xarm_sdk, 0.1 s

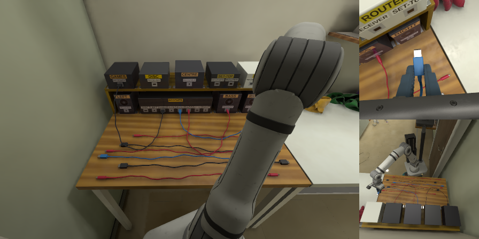R 425 -493 1016, 27 -26 -92, -69 -72 0, 15. Base. Head -21 41. Camera 2 119 1359, 70 -27 -66, -36 -93 0
arm.set_servo_cartesian([425.3, -493.1, 1016.2, 179.9, -22.3, -43.6])
arm.set_gripper_position(115)
base.move(0.0, 0.0, 0.0)
head.move(-21.2, 41.0)

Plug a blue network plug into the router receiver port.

arm.set_servo_cartesian([429.2, -477.1, 1014.0, 179.9, -22.3, -34.6])
arm.set_gripper_position(0)
base.move(0.1, 0.0, 0.0)
